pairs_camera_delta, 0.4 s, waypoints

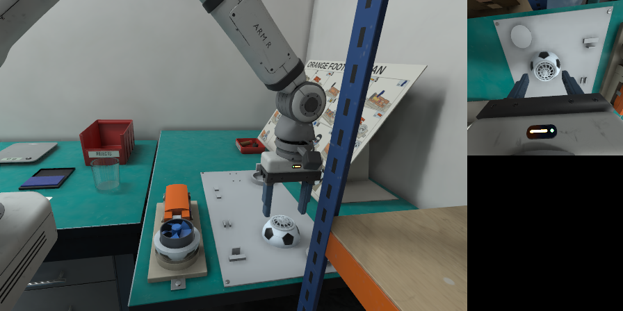R 107 111 538, -5 93 36, -98 2 -21, 68. Base. Camera 359, 5 -93 -36

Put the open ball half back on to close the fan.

position x=-2 y=+48 z=+17 rotation rx=+0.0 ry=-0.3 rz=-0.1 grip=+28 | base forward=+0 left=+0 turn_left=+0.0
